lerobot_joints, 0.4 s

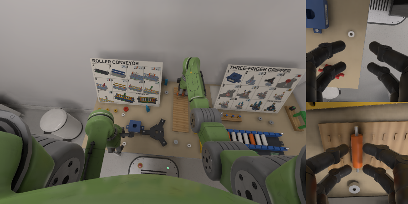R joints -5 21 26 45 143 112 -30, 596 -154 52, 0 0 -100, -100 3 0, 18, tips 18 -18 145, 18 16 145, -18 16 145, -18 -16 145. L joints -7 -62 47 129 63 -152 74, 216 180 161, 0 0 -100, -100 -6 0, 33, tips 18 25 146, 18 -25 147, -18 -25 147, -18 25 147. Torso joints 765. Base. Camera 96 6 813, 47 4 -88, 8 -100 0
{"right_j1.pos": -4.8, "right_j2.pos": 21.4, "right_j3.pos": 26.2, "right_j4.pos": 44.6, "right_j5.pos": 143.2, "right_j6.pos": 112.4, "right_j7.pos": -30.4, "right_grip.pos": 14, "right_thumb_x.pos": 18.0, "right_thumb_y.pos": -18.3, "right_thumb_z.pos": 145.3, "right_index_x.pos": 18.4, "right_index_y.pos": 15.8, "right_index_z.pos": 145.4, "right_middle_x.pos": -18.4, "right_middle_y.pos": 16.2, "right_middle_z.pos": 145.2, "right_ring_x.pos": -18.4, "right_ring_y.pos": -16.4, "right_ring_z.pos": 144.9, "left_j1.pos": -7.4, "left_j2.pos": -62.0, "left_j3.pos": 47.1, "left_j4.pos": 129.1, "left_j5.pos": 63.4, "left_j6.pos": -151.9, "left_j7.pos": 74.2, "left_grip.pos": 27, "left_thumb_x.pos": 18.4, "left_thumb_y.pos": 24.6, "left_thumb_z.pos": 146.5, "left_index_x.pos": 18.4, "left_index_y.pos": -24.9, "left_index_z.pos": 146.6, "left_middle_x.pos": -18.4, "left_middle_y.pos": -24.9, "left_middle_z.pos": 146.6, "left_ring_x.pos": -18.4, "left_ring_y.pos": 24.9, "left_ring_z.pos": 146.7, "t1.pos": 764.8, "forward.pos": 0.0, "left.pos": 0.0, "turn_left.pos": 0.0}

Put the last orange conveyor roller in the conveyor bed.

{"right_j1.pos": -4.5, "right_j2.pos": 23.5, "right_j3.pos": 21.9, "right_j4.pos": 42.7, "right_j5.pos": 146.5, "right_j6.pos": 106.6, "right_j7.pos": -27.8, "right_grip.pos": 18, "right_thumb_x.pos": 18.0, "right_thumb_y.pos": -19.2, "right_thumb_z.pos": 147.1, "right_index_x.pos": 18.4, "right_index_y.pos": 19.4, "right_index_z.pos": 147.0, "right_middle_x.pos": -18.4, "right_middle_y.pos": 19.6, "right_middle_z.pos": 147.0, "right_ring_x.pos": -18.4, "right_ring_y.pos": -19.9, "right_ring_z.pos": 146.6, "left_j1.pos": -7.4, "left_j2.pos": -62.0, "left_j3.pos": 47.1, "left_j4.pos": 129.1, "left_j5.pos": 63.4, "left_j6.pos": -151.9, "left_j7.pos": 74.1, "left_grip.pos": 26, "left_thumb_x.pos": 18.4, "left_thumb_y.pos": 24.4, "left_thumb_z.pos": 145.9, "left_index_x.pos": 18.4, "left_index_y.pos": -24.7, "left_index_z.pos": 146.1, "left_middle_x.pos": -18.4, "left_middle_y.pos": -24.7, "left_middle_z.pos": 146.1, "left_ring_x.pos": -18.4, "left_ring_y.pos": 24.7, "left_ring_z.pos": 146.1, "t1.pos": 764.9, "forward.pos": 0.1, "left.pos": 0.1, "turn_left.pos": 0.0}
